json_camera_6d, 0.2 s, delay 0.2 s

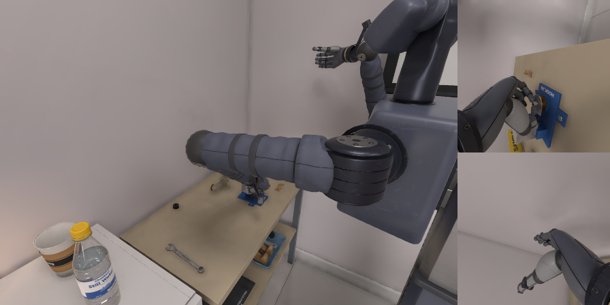R 393 -444 998, -87 -25 44, 47 -10 88, 96, tips 15 -12 123, 21 106 124, 4 106 125, -13 107 122, -28 104 102. L 125 185 1024, -21 57 80, -90 21 -39, 2, tips 18 -34 106, 18 -58 108, 6 -44 65, -10 -41 59, -21 -41 53. Base. Camera 603, -1 -92 -39
{"right": {"position": [0.393, -0.444, 0.998], "rotation": [0.173, -0.965, -0.199, 0.470, -0.097, 0.878], "gripper": 0.096, "thumb": [0.015, -0.012, 0.123], "index": [0.021, 0.106, 0.124], "middle": [0.004, 0.106, 0.125], "ring": [-0.013, 0.107, 0.122], "little": [-0.028, 0.104, 0.102]}, "left": {"position": [0.125, 0.185, 1.024], "rotation": [0.387, 0.795, -0.466, -0.898, 0.210, -0.387], "gripper": 0.002, "thumb": [0.018, -0.034, 0.106], "index": [0.018, -0.058, 0.108], "middle": [0.006, -0.044, 0.065], "ring": [-0.010, -0.041, 0.059], "little": [-0.021, -0.041, 0.053]}, "base": [0.000, 0.000, 0.000]}

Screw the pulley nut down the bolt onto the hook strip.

{"right": {"position": [0.395, -0.444, 0.999], "rotation": [0.174, -0.965, -0.198, 0.469, -0.096, 0.878], "gripper": 0.096, "thumb": [0.015, -0.012, 0.123], "index": [0.021, 0.106, 0.124], "middle": [0.004, 0.106, 0.125], "ring": [-0.013, 0.107, 0.122], "little": [-0.028, 0.104, 0.102]}, "left": {"position": [0.132, 0.184, 1.025], "rotation": [-0.105, 0.828, -0.551, -0.987, -0.018, 0.162], "gripper": 0.000, "thumb": [0.018, -0.037, 0.105], "index": [0.019, -0.054, 0.107], "middle": [0.006, -0.045, 0.064], "ring": [-0.011, -0.042, 0.058], "little": [-0.021, -0.041, 0.053]}, "base": [0.000, 0.000, 0.000]}
